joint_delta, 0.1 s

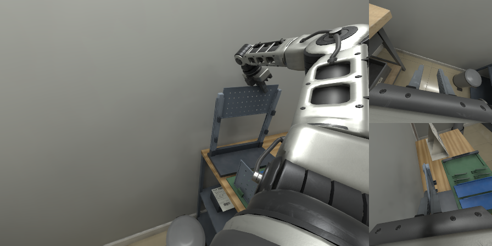R joints 1 122 -20 64 81 -90 -89, 218 -772 383, -39 -59 -71, -83 55 0, 4. L joints -24 43 35 119 -106 67 -28, 392 393 125, 67 -32 -67, -43 -90 0, 35. Torso joints 469. Base. Head -48 28. Camera 101 -68 521, 59 -66 -47, -74 -67 0

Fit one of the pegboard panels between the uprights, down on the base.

R517473474534482516539496 L500500500499500500500500 B500500500
